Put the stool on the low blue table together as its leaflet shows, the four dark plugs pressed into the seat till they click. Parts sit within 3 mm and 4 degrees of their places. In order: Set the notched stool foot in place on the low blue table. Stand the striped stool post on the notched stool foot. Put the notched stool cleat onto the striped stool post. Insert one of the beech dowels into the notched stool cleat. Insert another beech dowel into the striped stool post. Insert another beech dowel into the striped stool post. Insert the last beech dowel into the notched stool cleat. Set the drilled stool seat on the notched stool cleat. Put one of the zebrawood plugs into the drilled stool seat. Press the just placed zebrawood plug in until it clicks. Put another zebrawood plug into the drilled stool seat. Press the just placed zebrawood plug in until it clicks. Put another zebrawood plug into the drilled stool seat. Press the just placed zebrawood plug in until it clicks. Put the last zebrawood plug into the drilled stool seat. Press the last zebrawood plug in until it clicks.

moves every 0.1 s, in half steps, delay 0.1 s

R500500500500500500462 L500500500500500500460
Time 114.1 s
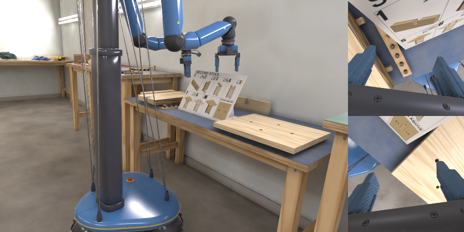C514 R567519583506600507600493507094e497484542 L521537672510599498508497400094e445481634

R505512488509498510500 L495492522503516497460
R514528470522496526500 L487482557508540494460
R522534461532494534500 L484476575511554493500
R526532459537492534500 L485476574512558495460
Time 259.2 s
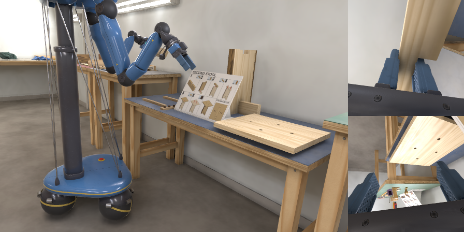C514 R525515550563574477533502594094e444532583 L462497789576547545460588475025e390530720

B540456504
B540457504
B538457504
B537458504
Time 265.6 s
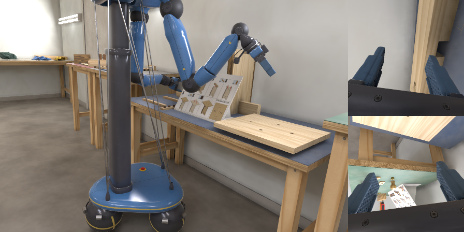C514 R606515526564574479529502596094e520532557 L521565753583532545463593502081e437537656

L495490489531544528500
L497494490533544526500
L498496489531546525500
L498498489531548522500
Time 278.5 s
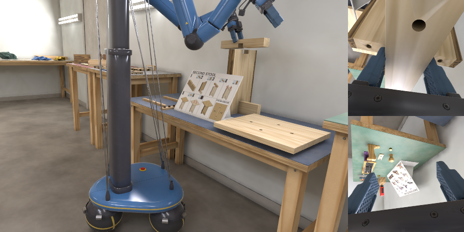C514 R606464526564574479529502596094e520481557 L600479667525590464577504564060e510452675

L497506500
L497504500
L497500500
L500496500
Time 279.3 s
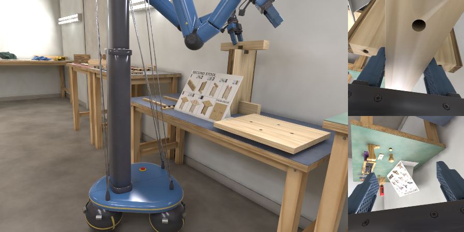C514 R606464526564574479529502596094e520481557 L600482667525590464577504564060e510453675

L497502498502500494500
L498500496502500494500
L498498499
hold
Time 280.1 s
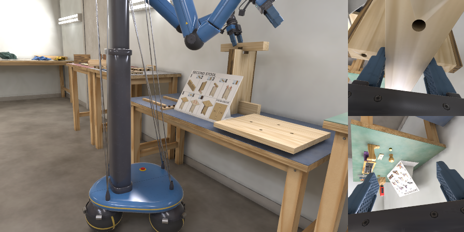C514 R606464526564574479529502596094e520481557 L600484667528590467577500564060e508455674

L500516497
L498506499
L498500499
L500496497
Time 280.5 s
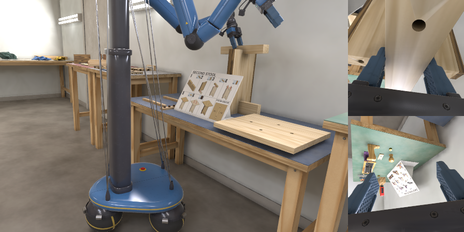C514 R606464526564574479529502596094e520481557 L600488666528590466577500563060e507456674

L501494496
L501496496
L501498496500500500500
L500498497503500502500
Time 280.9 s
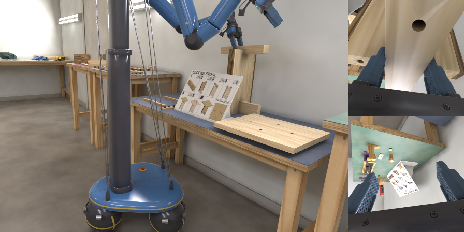C514 R606464526564574479529502596094e520481557 L600488666527590467577500564060e508456673

L500498497503500502500
L498500499503500502500
L498510499
L498518499
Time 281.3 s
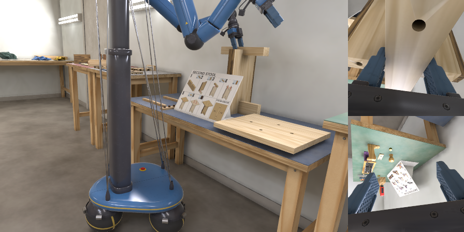C514 R606464526564574479529502596094e520481557 L601490666525592471577500564060e509454672

L497518500498500499500
L497512500
hold
hold
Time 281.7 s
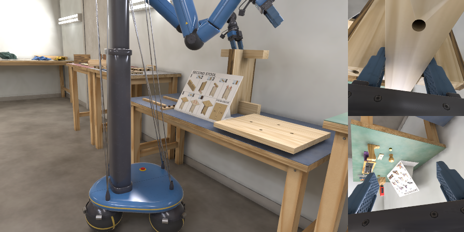C514 R606464526564574479529502596094e520481557 L601493666525592470577500564060e508455672

L498494499498500499500
hold
hold
hold
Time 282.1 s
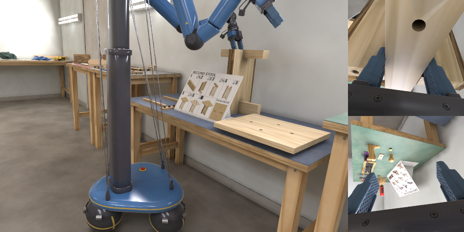C514 R606464526564574479529502596094e520481557 L601493666525592470577500564060e508455672

L497494500
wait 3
L498498499500500500524
hold
hold
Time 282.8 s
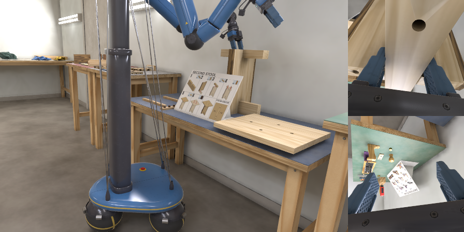C514 R606464526564574479529502596094e520481557 L601493666524592470577500564065e509455672

hold
hold
hold
L499494502
L494470505502500501500
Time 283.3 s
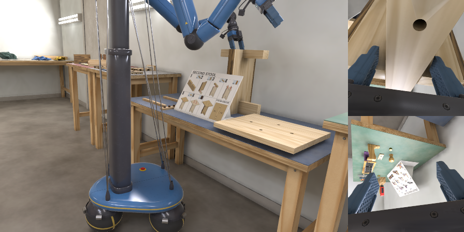C514 R606464526564574479529502596094e520481557 L600493666525592470577500564084e508455672

L492446511502498501500
L491440523497492500500
L487446538493482502500
L482462561485464507500
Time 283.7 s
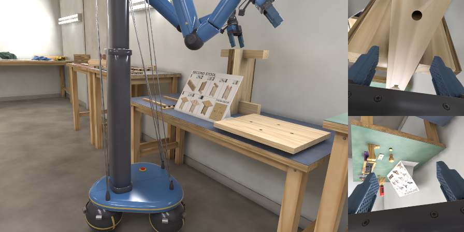C514 R606464526564574479529502596094e520481557 L599482669526592471574501567084e509454675

L478478581478450509500
L472492586477444511500
L468500581477444511460
L467508572476444512460
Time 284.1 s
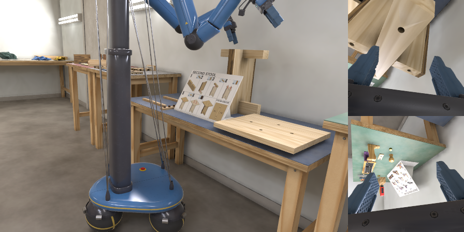C514 R606464526564574479529502596094e520481557 L593478687531589467543517589084e504457684

L467514565478444513460
L466520560478444513500
L465526551477444515460
L466532547475444517469
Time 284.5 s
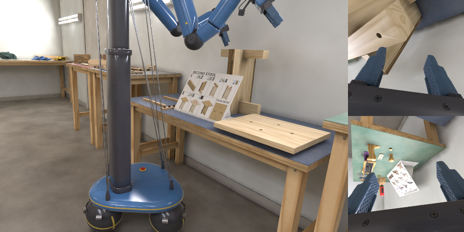C514 R606464526564574479529502596094e520481557 L586482701537587467499536593048e496462690

L465536544475446517500
L464542538477446515500
L466546532477446515500
L467550525474446515500
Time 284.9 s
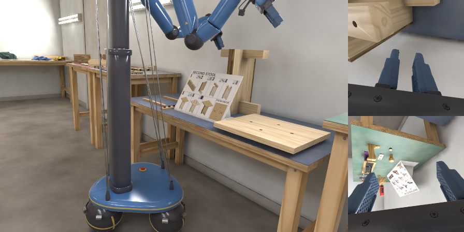C514 R606464526564574479529502596094e520481557 L578491710541585467457550575024e488468691

L467554521473446517500
L467560518474446518500
L468562514475446517500
L467566511475446517500
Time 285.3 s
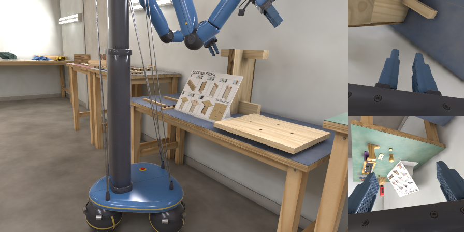C514 R606464526564574479529502596094e520481557 L570503715544584467425554539024e479473690

L466568505475446517500
L467572501474446515500
L467574498474446515500
L465576494475446517500
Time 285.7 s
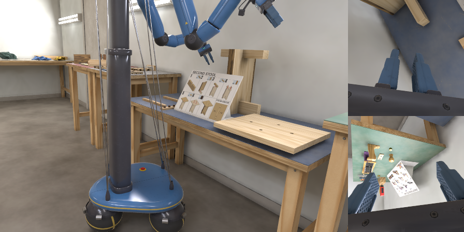C514 R606464526564574479529502596094e520481557 L563519716547583469412547493024e471478686

L463580490475446517500
L462582484474446515500
L461584482475446514500
L460586480477444515500
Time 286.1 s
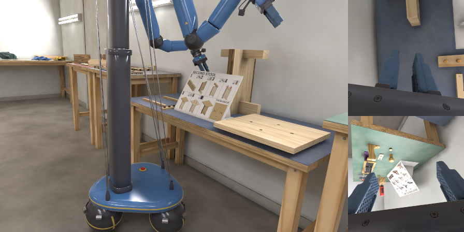C514 R606464526564574479529502596094e520481557 L555537713549583472419530449024e462482680

L456588475477444515500
L454586471478444513500
L452586470479444512500
L457586471481448509500
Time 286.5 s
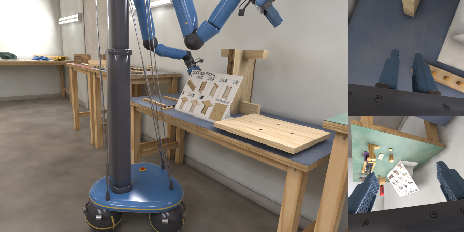C514 R606464526564574479529502596094e520481557 L545557707550584479447510416024e454485673

L465584474484456505500
L486572482490474503500
L504560491496490502500
L508544499
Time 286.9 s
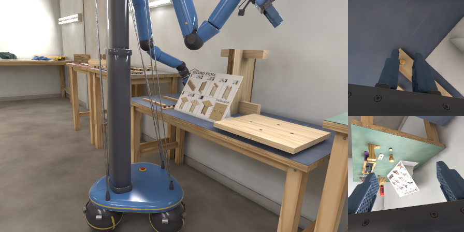C514 R606464526564574479529502596094e520481557 L540574702552584484471499404024e454485673

L503530500
L500514500
hold
L498498499
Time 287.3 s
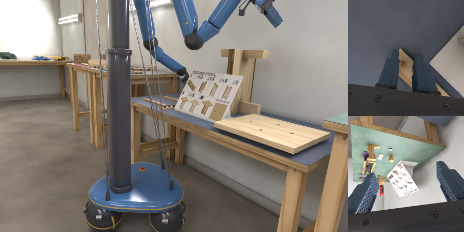C514 R606464526564574479529502596094e520481557 L541580702552584484472499404024e457484674

hold
hold
hold
L502502501
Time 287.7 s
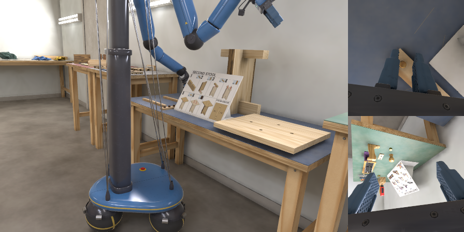C514 R606464526564574479529502596094e520481557 L541580702552584484472499404024e457484674

hold
hold
L500502500
L500514503502500501500
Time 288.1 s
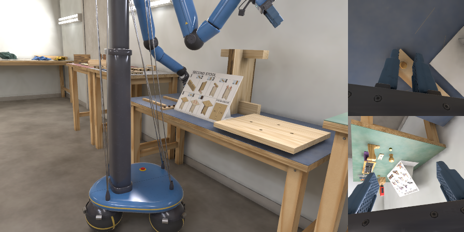C514 R606464526564574479529502596094e520481557 L541580702552584484472499404024e458484675

L500524503503500500476
L500518503
L499506502502498501500
hold
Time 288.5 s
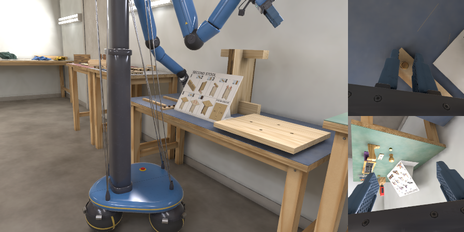C514 R606464526564574479529502596094e520481557 L541584703552584485472500404024e460483677

L498498499500500500500
hold
L500496500
L502482501
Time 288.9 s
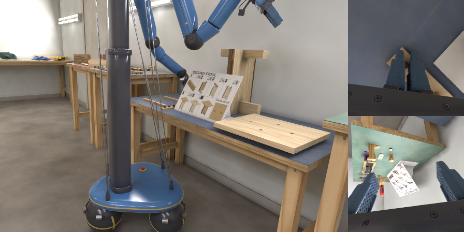C514 R606464526564574479529502596094e520481557 L541584703551585486472500404010e460483676

L500462500
L494446501
L492438504
L511428513493498500500
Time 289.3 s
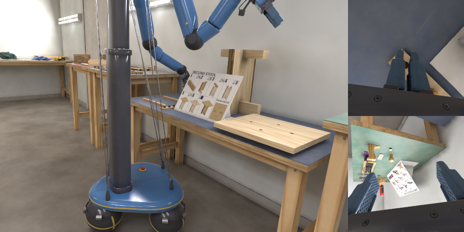C514 R606464526564574479529502596094e520481557 L540575703551585486472501404010e452485671

L535420523486496502500
L559416531483496503500
L570414534486498502500
L572408533489500502500
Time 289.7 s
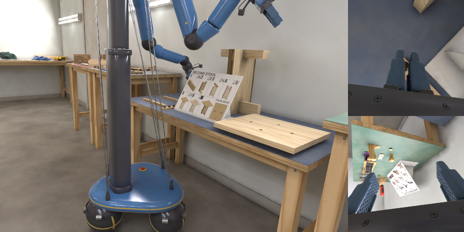C514 R606464526564574479529502596094e520481557 L549557708551583479475491404010e459483677

L569406528492500501500
L565404523496500502500
L563402519
L563398516499502502500
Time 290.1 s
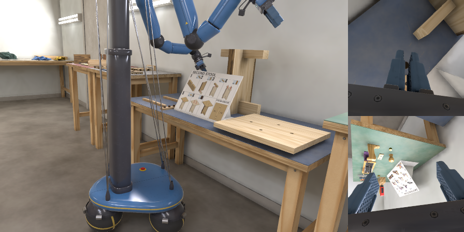C514 R606464526564574479529502596094e520481557 L565536714550583475475486404010e471478684

L562398511
L562400503504504501500
L561400498
L560398489506502499500
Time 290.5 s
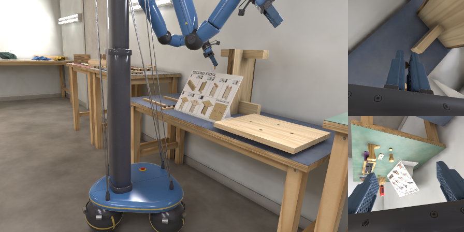C514 R606464526564574479529502596094e520481557 L578513716548584475473487404010e484471689

L559398481507504500500
L560402469508504499500
L560406459507504498500
L559412449507504498500
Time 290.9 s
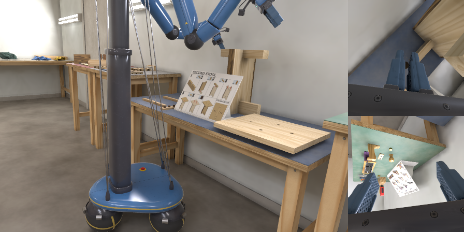C514 R606464526564574479529502596094e520481557 L592491711548585479471493405010e496462689

L558418438507506498500
L556428427505506496500
L554438416504508495500
L550452405504508495500
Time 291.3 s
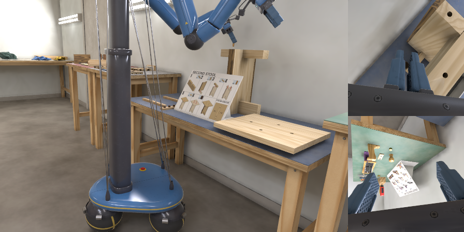C514 R606464526564574479529502596094e520481557 L605474696549585480467498406010e507454684

L546464397504510495500
L542478392502510497500
L536488387501512498500
L528502384500512500500
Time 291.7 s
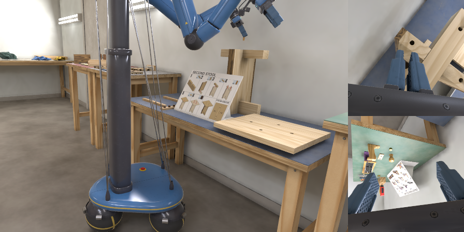C514 R606464526564574479529502596094e520481557 L615467673550584479460501409010e514448673

L522512385500512500500
L517522386500512500500
L511530394500512500500
L512536422500510500500
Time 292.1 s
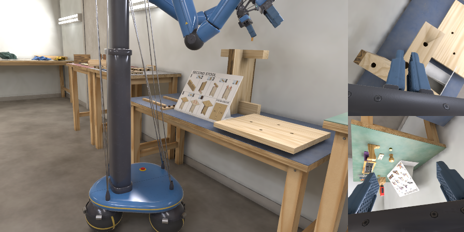C514 R606464526564574479529502596094e520481557 L620471648547585474451501413010e516445661

L516538455
L511532481
L502526497
L499514502
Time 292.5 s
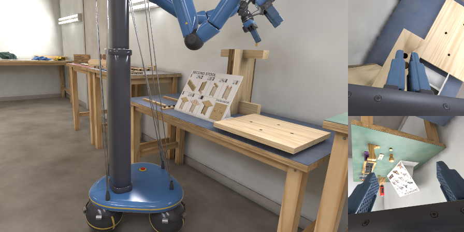C514 R606464526564574479529502596094e520481557 L623479638546585473448501414010e517444659

hold
L500498500
hold
hold
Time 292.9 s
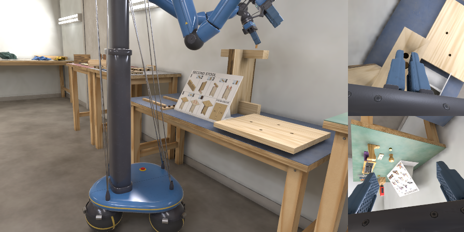C514 R606464526564574479529502596094e520481557 L623480639546585473448501414010e517444659

L504500498
L506500495499500502500
L508500493
L508500493
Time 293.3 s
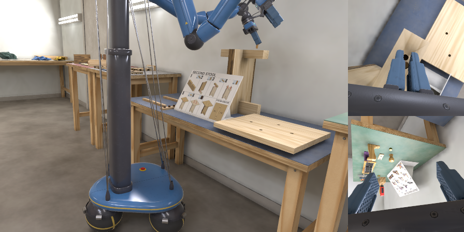C514 R606464526564574479529502596094e520481557 L624480638545585472448500414010e518442658

L509500492
L509500492
L506502495
L502504497
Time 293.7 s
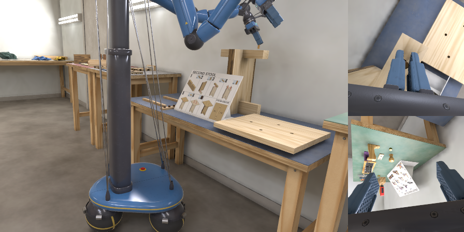C514 R606464526564574479529502596094e520481557 L626480636545585472448500414010e520439657

L501508498
L500512500
L500510500
L499510502
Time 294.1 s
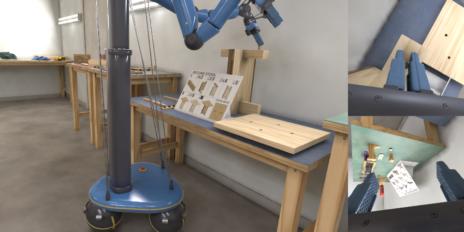C514 R606464526564574479529502596094e520481557 L626483636545585472448500414010e520439657

L499512502
L500514500
L500510500
L500508500
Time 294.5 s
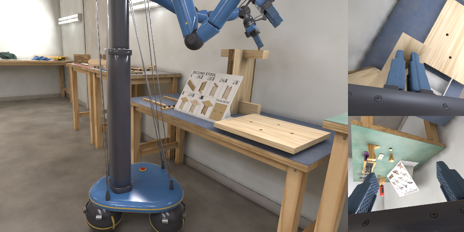C514 R606464526564574479529502596094e520481557 L626485636545585472448500414010e520439657

L498510499
L500506500
hold
hold
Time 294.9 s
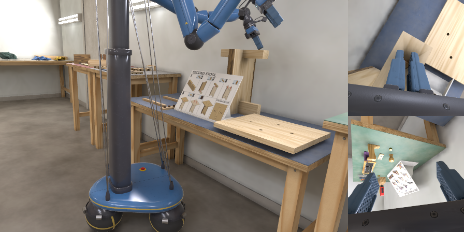C514 R606464526564574479529502596094e520481557 L626487636545585472448500414010e520440657

L498500499500500500514
hold
hold
hold
L499498502
